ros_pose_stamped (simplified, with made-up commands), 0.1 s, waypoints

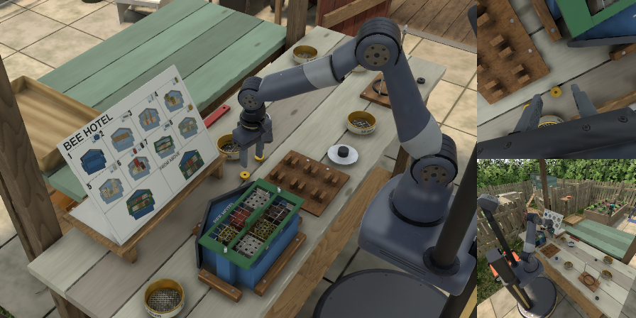R 504 179 118, 0 1 -100, 20 98 1, 50. Base. Camera -117 1115 1139, 43 -60 -67, -81 -58 0
pose: {position: {x: 0.5039, y: 0.1793, z: 0.1177}, orientation: {x: -0.098, y: -0.995, z: -0.004, w: 0.001}}
gripper: {position: 0.0503}
base: {forward: 0.0000, left: 0.0000, turn_left: 0.000}

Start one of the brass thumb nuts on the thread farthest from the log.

pose: {position: {x: 0.5380, y: 0.1579, z: 0.0644}, orientation: {x: -0.122, y: -0.993, z: 0.001, w: -0.002}}
base: {forward: 0.0000, left: -0.0006, turn_left: 0.000}
